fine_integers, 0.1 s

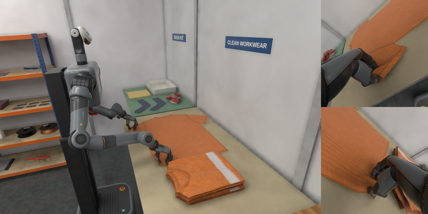R 465 -320 17, 1 0 -100, 100 6 1, 31, tips 16 16 123, 25 64 124, 6 63 124, -14 58 121. L 306 165 17, 0 -2 -100, -100 -6 0, 18, tips 17 -28 124, 25 -63 124, 6 -62 124, -14 -59 121. Base. Camera 269 -1311 791, 18 91 -38, 97 -21 -6
46546,-32047,1682,21404,22824,92,3126,1643,1566,12310,2508,6406,12401,560,6279,12407,-1354,5797,12136,30633,16466,1738,22837,-21420,173,1790,1654,-2826,12382,2499,-6334,12445,560,-6199,12423,-1367,-5938,12120,0,0,0

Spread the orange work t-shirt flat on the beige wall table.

46679,-32025,1273,21434,22842,46,2737,1651,1652,12312,2508,6106,12501,560,5879,12507,-1254,5197,12136,30907,16517,1432,22832,-21415,109,886,1654,-3426,12382,2499,-5933,12445,560,-5799,12423,-1368,-5338,12120,1,1,0
